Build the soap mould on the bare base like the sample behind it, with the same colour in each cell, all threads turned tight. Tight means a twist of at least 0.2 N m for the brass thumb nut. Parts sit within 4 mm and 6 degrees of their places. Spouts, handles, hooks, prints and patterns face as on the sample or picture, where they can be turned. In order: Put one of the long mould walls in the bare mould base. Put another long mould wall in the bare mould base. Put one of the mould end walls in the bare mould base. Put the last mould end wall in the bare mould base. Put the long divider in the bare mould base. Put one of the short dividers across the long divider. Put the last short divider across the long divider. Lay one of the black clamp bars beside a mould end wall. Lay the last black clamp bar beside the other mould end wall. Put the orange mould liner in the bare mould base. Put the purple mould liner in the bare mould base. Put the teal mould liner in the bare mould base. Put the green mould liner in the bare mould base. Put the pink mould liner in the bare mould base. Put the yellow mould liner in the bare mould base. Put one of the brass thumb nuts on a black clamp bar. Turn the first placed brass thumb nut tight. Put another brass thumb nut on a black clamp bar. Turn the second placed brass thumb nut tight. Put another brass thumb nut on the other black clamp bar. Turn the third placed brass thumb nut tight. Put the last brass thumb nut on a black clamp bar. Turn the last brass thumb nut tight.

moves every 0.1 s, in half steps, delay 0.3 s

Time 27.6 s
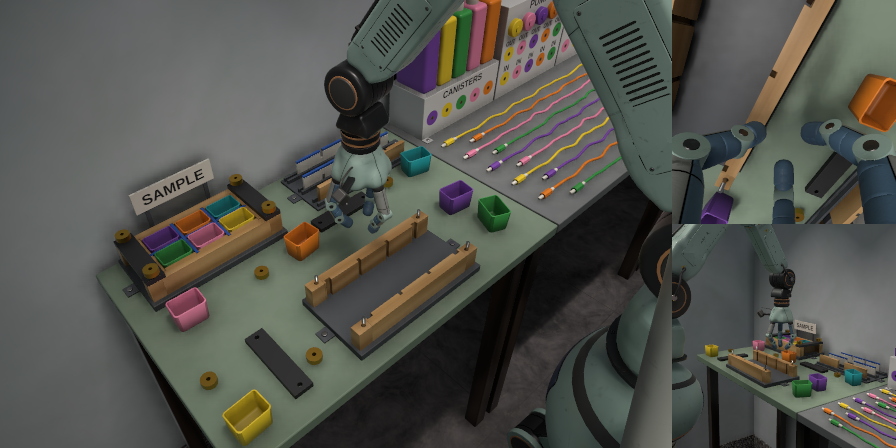C542 R505652430501600499437501577032t500475646i521512646m479512647e551526393

R471504616503498500500
R472504612
R479506591i502501501
R483510567503500503500
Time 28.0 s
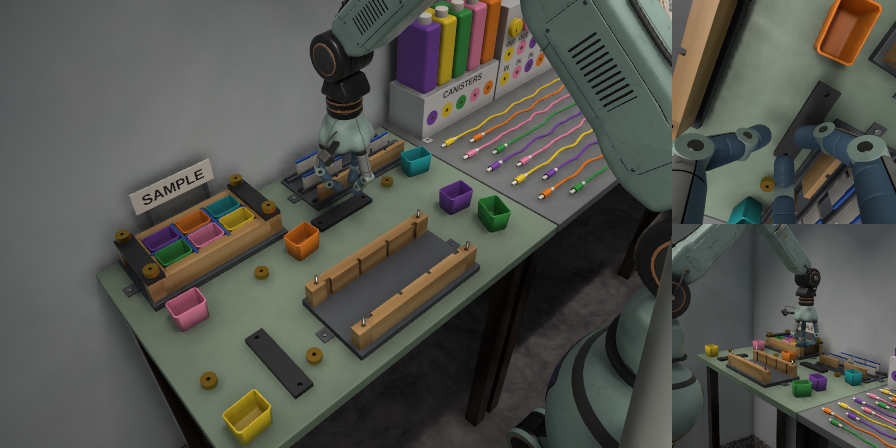C542 R499651454501600499437502577022t500479645i516509645m485509645e546536405

R490516541
R496520517
R499514504
hold
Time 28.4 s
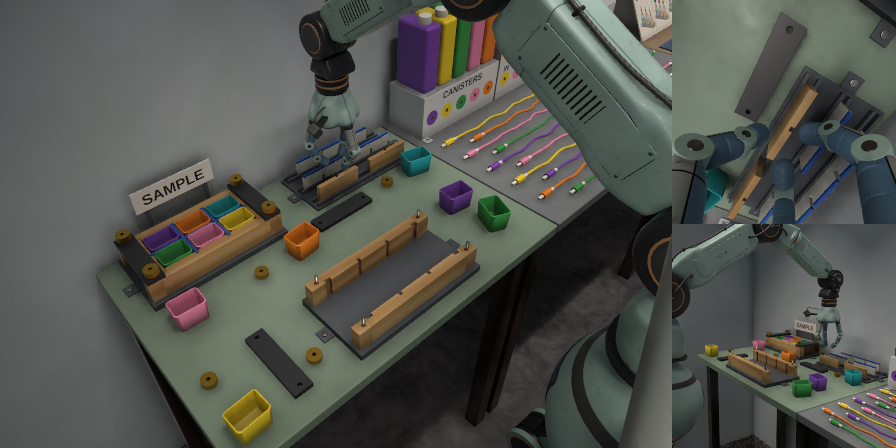C542 R494653474501600499436501577030t500477646i520512646m480512646e543550415

hold
hold
R498514499
R498528499500498500500
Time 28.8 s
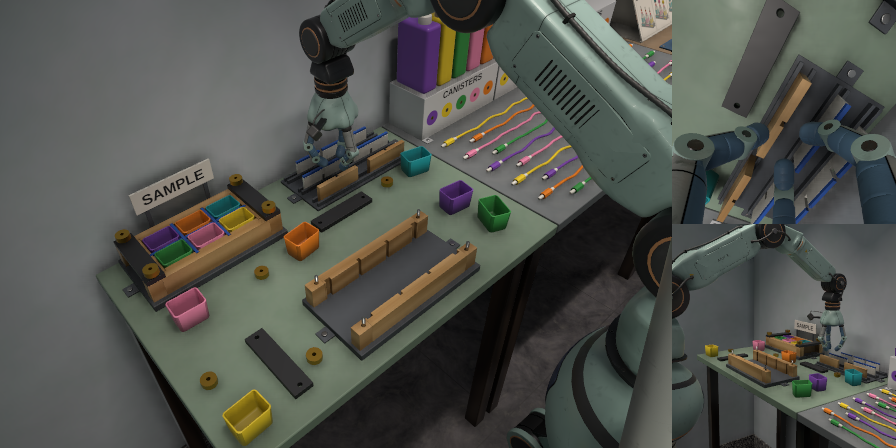C542 R494655476500600500436500577030t500477646i520512646m480512646e542553417

R500540500
R499542502
R500538500
R500530500
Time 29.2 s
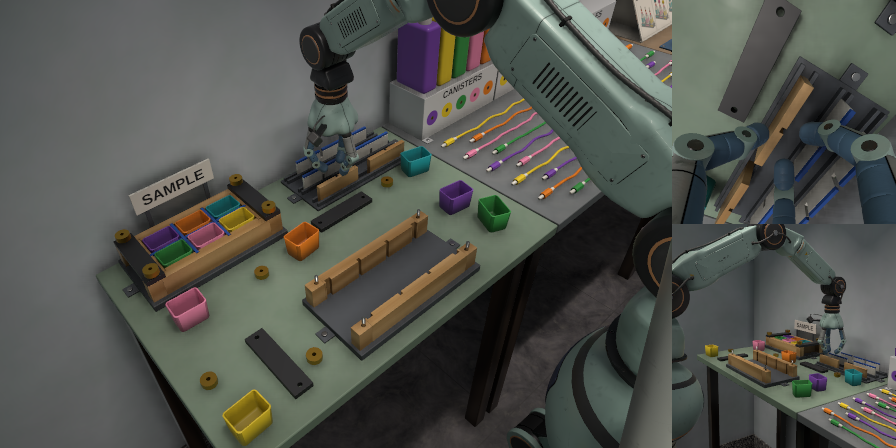C542 R493660476500600500435500576030t500477646i520512646m480512646e541554417

R500516500
hold
hold
Rt500504500i496498500m503498500
